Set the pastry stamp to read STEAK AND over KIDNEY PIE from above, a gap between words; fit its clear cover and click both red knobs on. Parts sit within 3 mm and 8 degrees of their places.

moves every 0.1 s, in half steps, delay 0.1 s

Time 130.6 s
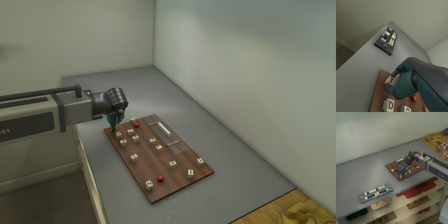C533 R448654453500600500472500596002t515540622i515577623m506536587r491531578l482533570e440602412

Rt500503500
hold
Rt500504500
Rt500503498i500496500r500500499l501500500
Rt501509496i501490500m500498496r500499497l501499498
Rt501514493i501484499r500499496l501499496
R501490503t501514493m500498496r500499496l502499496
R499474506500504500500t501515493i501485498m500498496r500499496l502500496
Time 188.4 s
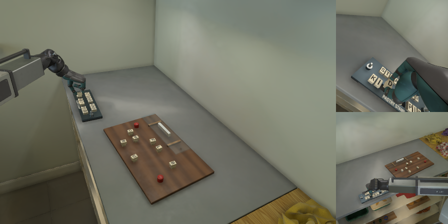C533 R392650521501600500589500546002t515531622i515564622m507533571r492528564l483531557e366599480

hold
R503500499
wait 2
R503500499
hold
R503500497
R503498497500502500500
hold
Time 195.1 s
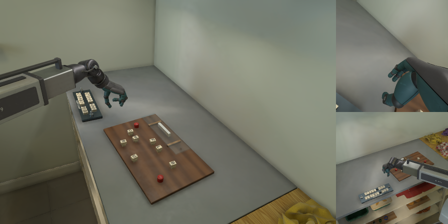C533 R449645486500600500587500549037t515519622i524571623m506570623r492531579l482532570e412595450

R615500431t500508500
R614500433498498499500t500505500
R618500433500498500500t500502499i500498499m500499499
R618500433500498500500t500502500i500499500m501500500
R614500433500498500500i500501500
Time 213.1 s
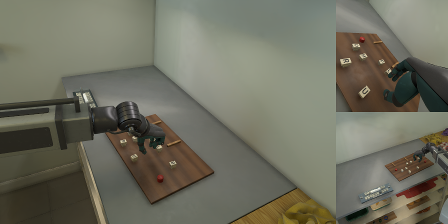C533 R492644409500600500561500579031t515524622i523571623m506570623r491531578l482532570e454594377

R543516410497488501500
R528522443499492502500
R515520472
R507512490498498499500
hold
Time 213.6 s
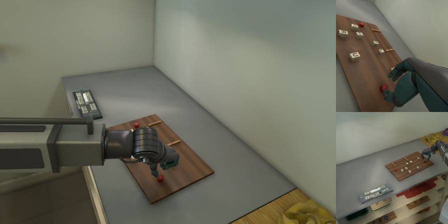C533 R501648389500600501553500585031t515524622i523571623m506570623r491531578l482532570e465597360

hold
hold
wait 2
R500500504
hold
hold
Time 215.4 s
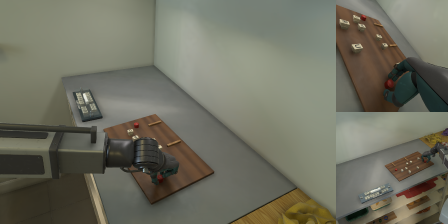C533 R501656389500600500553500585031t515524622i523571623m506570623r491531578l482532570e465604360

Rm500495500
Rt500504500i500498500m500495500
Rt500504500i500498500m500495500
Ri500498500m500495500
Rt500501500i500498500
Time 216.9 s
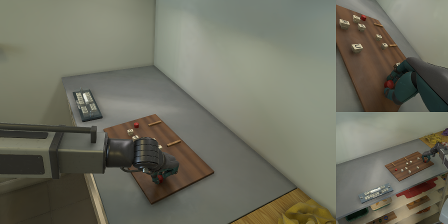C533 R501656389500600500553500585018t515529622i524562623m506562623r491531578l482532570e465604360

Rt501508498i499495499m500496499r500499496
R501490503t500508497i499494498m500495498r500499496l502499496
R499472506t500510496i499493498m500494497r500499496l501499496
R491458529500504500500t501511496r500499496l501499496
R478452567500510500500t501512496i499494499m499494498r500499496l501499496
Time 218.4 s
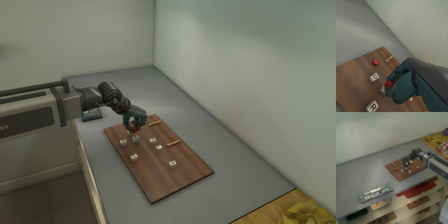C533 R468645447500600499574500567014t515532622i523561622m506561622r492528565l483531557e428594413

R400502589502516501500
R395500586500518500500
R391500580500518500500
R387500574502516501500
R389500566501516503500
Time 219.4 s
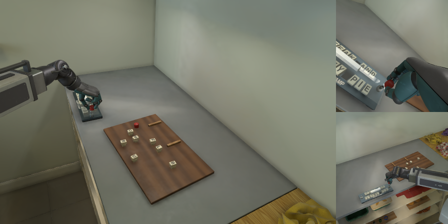C533 R419646482501600500589499546014t515532622i523561622m506561622r492528565l483531557e387595442

hold
hold
hold
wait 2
R505498498
hold
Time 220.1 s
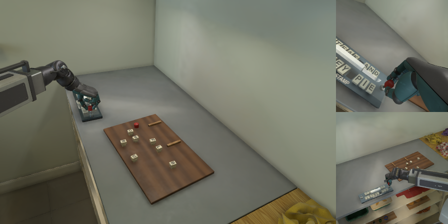C533 R417647482500600500589500545014t515532622i523561622m506561622r492528565l483531557e386596443

hold
hold
R503504499
R503508499
R504510502502500501500
R504510502
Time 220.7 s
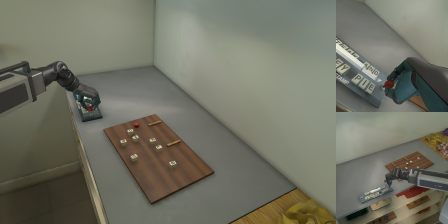C533 R417648482500600500589500545014t515532622i523561622m506561622r492528565l483531557e386596442

R503512499
R503512499
R503512499
R503512499
R503508499
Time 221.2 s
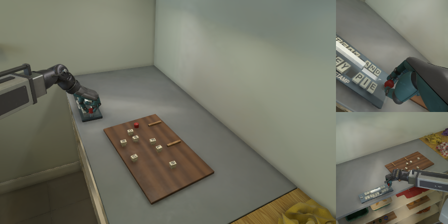C533 R418651482500600500589500545014t515532622i523561622m506561622r492528565l483531557e386599442

R503504499
R503500499
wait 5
Rt500512496i499494499m500495498
Rt500503499i500498500m500498500r500500499
Rt500499500i500501500m500501500r500500501
Rr499500500
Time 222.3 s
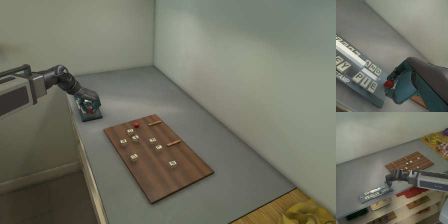C533 R418651482500600501589500545015t515531622i523561623m506561622r492528565l483531557e386600442

Ri500501500m500501500r500500499
Rt500499500i500501500m500501500r500500499
Rt500497500i500504500m500504500
Rt500493500i500509500m500508500r500500503l500500502
Rt500495500i500508500r500501506l499500509
Ri500505500l499500506
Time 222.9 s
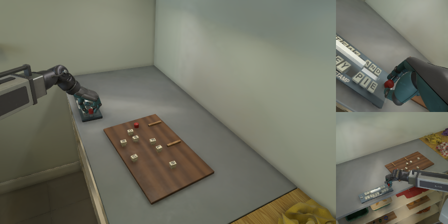C533 R418651482500600500589500545024t515527622i524566623m506566623r492528566l483531557e386600442

Ri500501500r499503507l500500506
Rr499502505l500501506
R502498501r499502505l500501506
R502486501t500501500l500502505
R501476498r500500502l500501502
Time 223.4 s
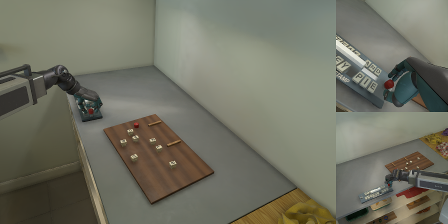C533 R418651482500600501589500545032t515524622i524571623m506570623r491531576l482531568e386599442

R494476489l500501502
R487482481
R482490477498500499500
R484500477
R491510485
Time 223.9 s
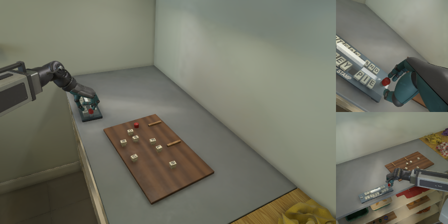C533 R414646478500600500589500545031t515525622i524571623m506570623r491531579l482532570e383596438

R498516495
R501520498
R502526501
R502530501
R503534499i500498500
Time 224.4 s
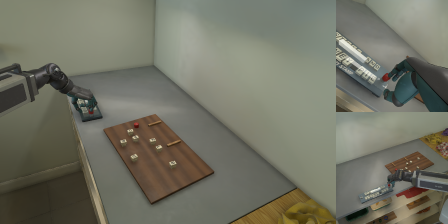C533 R413648477502600501589498545031t515525622i524571623m506570623r491531579l482532570e382597437

Ri500499500
R501528498
R500510500
R500492500
R500490500
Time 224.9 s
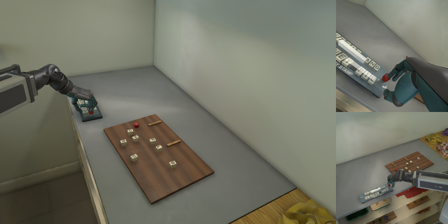C533 R413648477502600502589497545031t515525622i524571623m506570623r491531579l482532570e382597437

R501492498
hold
Ri500501500
R506498501
R521492498
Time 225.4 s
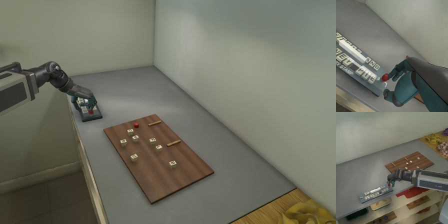C533 R413646477500600500589500545030t515525622i524570623m506570623r491531579l482532570e382595437

R541486492
R577490485
R611498478500498500500
R630502475
R635500473
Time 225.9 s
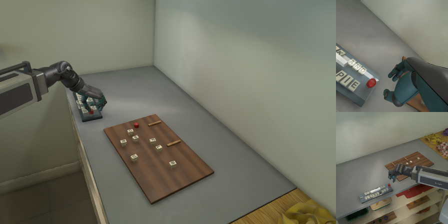C533 R431644473500600500589501546031t515525622i524571623m506570623r491531579l482532570e400594435

R638500472
R635502473501498498500
R625510476
R606516480
R573522485500500500500
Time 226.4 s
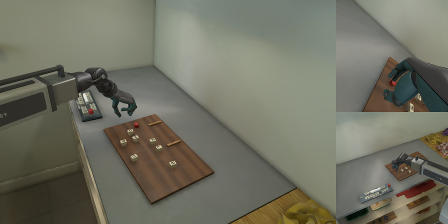C533 R465645467500600500588500547031t515525622i524571623m506570623r491531579l482532570e428595431

R541522492
R517514497
hold
hold
hold
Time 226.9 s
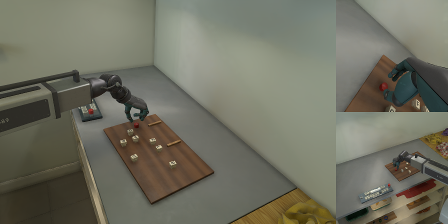C533 R473649465500600500588500547031t515525622i524571623m506570623r491531579l482532570e433598431

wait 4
R500510500
R499522502
R500534500
R500538500
R503524499
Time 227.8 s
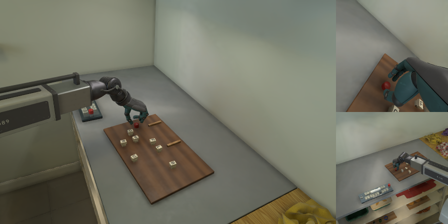C533 R472653465500600500588500547031t515525622i524571623m506570623r491531579l482532570e433601431

R502510501
hold
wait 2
Rt500503500i500498500m500497500
Rt500505500i500496500m500496500
Rm500496500
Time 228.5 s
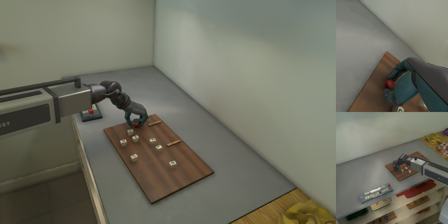C533 R472656465500600500588500547028t515526622i524570623m506569623r491531579l482532570e433604431

Rt500504500i500496500m500496500
Rt500504500i500496500m500496500
Rt500504500i500496500m500496500
Rt500501500i500496500m500498500
Rt499499500i500496500m500501500
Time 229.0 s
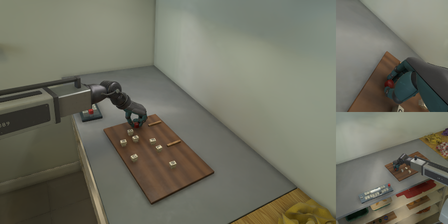C533 R472656465500600500588500547018t516531622i524564623m506564623r491531579l482532570e433604431

Ri500496499
Rt500505499i500499500m500498499
Rt502512496i499498499m500494498r500499497l501499498
Rt502511497i499498500r500499496l502499496
R500492500i499496499r500499496
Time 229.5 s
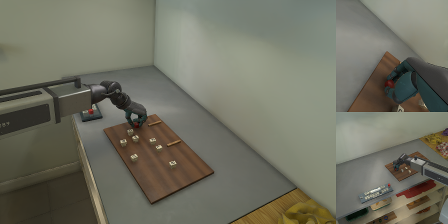C533 R472656465500600500588500547016t515532622i524562623m506563623r491531577l482532569e433604431

R499474502t501510497i499494499m500494498r500499496l502499496
R480462520500502500500t500512496i499493498m500493497r500499496l501499496
R448458547500506500500r500499496l501499496
R423466568500508500500i499495499r500499496l501499496
R408482581500508500500t501514495i499494499m499492498r500499496l501500497
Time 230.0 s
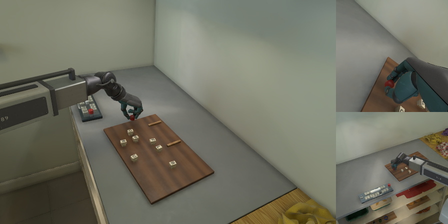C533 R465648472500600500590500544015t515533622i523561622m507563622r492529572l483530562e428598435

R403494588500508500500t502515494i499493498m499491497r500499496l501500497
R403498588500510500500t502517494i499492498r500499496
R403500588500510500500r500499496l500501498
R403500588501510503500m500490496r500500496
R402500590501510503500t501516494l500501499
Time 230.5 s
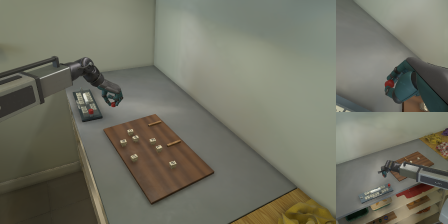C533 R439647495501600500593499536014t516533622i524562623m506563623r492528567l484530558e406596456

R402500590500508500500
R403500588500508500500
R404500586501510503500r500501498
R403500588501510503500
R403500588500508500500
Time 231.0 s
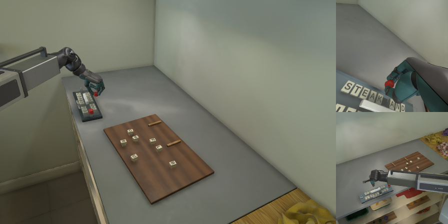C533 R412647519500600500596500527014t516533622i524561623m506563623r492528565l483531557e383596481

R407500583500508500500
R415500576502508501500
R434500558501506503500
R458500538501504503500
R479500521
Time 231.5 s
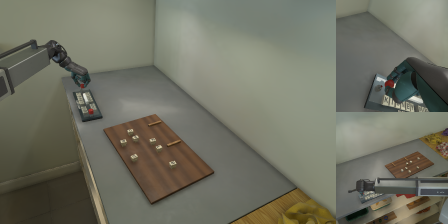C533 R390647538500600500598500521014t516533622i524561623m506563623r492529565l483531556e363596502

R492500507t501513495i499493498m500491496r500500498
Rt500510497i499495499m500493497
R503498499
Rt500511496m499493497
Rt501512496
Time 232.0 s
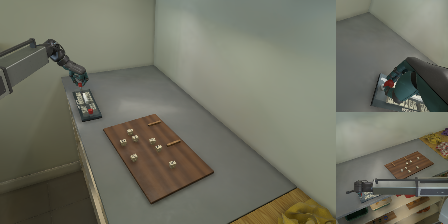C533 R388647540500600500598500520015t515532622i524561623m507563623r492529564l483531556e361596505

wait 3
R503500499
hold
hold
R503502499
R503506499
R503510499
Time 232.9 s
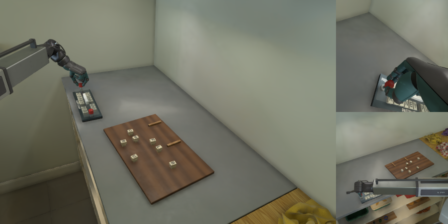C533 R388647540500600500598500520015t515532622i524561623m506562622r492529564l483531556e361596505

R503510499
R503510499
R503510499
R503512499
R503512499
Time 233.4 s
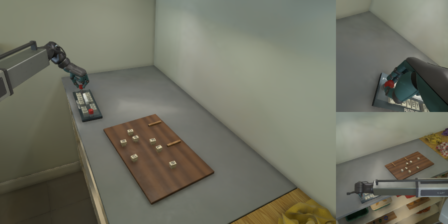C533 R388650540500600500598500520015t515532622i524561623m506562622r492529564l483531556e361599505

hold
R503500499t500513496
Rt501515495i499495499m500493498
hold
Rm500493497
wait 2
Rt500514495
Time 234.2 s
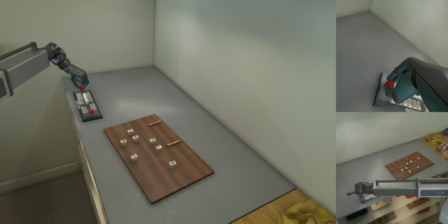C533 R388651540500600500598500520015t516532622i524561623m506562622r492529564l483531556e361600505

Rt500507498i500498500m500497499r500500499
Rt500499500i500501500m500500501r500500501
Rm500501500r499500500
Rr500500499
Rt500499500i500501500m500501499r500500499
Ri500502500m500502500
Rt500495500i500507500m500505500r500500501l500500501
Rt500493499i500508500m500507500r499501505l500500506
Rt500495500m500505500r499501506l500499507
Rt499498500l499501507
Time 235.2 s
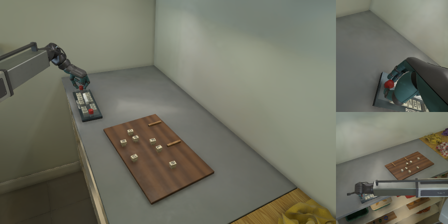C533 R389651540500600500598500520027t516526622i524568623m506568622r492529567l483531558e361600505

Rr500501503l499500504
Rr500501503
R502492501t500501500r500501503l500501502
R502480501r500501503l500501502
R495474496r500501504l500501506
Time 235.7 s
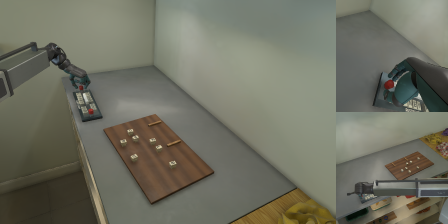C533 R389650540500600500598500520032t515524622i524571623m506570622r492531575l482531565e361598505

R488478488l500501505
R481488483
R478496481
R481504485
R491514491
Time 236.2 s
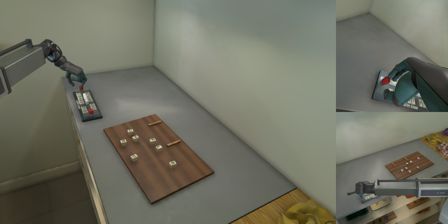C533 R385646537500600500598500520031t515525622i524571623m506570622r492531578l482532570e357596502

R501518498
R502522501
R502528501497500501500
R502534501
R502534501
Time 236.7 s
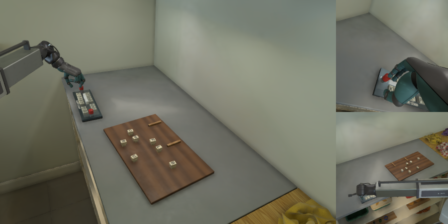C533 R383648536502600501598498520031t515525622i524571623m506570622r492531578l482532570e356598501

hold
R500520500
R501498498
R503490499
R503490499
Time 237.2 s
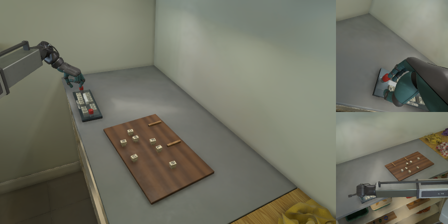C533 R383647536502600501598498520031t515525622i524571623m506570622r492531578l482532570e355597501

hold
hold
R504496500t500499500m500501500
R504482502t500496500i500504500m500504500
R501462498t500492500i500507500m500508500
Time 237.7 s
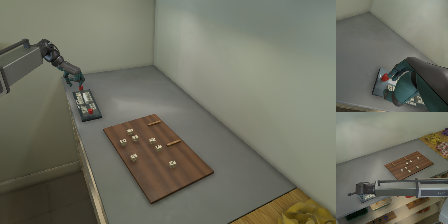C533 R383646536500600500598500520031t515524622i524571623m506571622r492531578l482532570e356595501

R499430488t500490500i500510500m500510500
R498408475t500489500i500511500m500511500
R493412444t500489500i500511500m500511500
R484432414t500488500i500511499m500511500
R481462401t500488500i500510499m500511501
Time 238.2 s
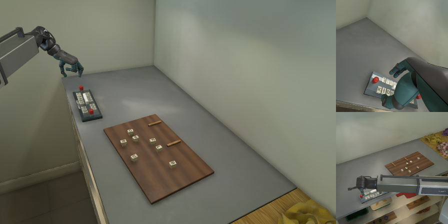C533 R382628530500600500598500520059t515511622i524585623m506585623r492531578l482532570e355580496

R483488407t500488500i500510498m500511500
R488500429t500489500i500510498m500511500
R494500455t500490500i500509498m500510500
R498500481
Rm500503500
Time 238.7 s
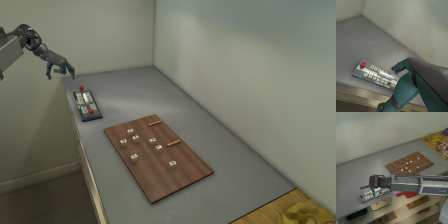C533 R378624510500600500598500520093t515493622i524601620m506602623r492531578l482532570e351577475

hold
hold
R504500500
hold
hold
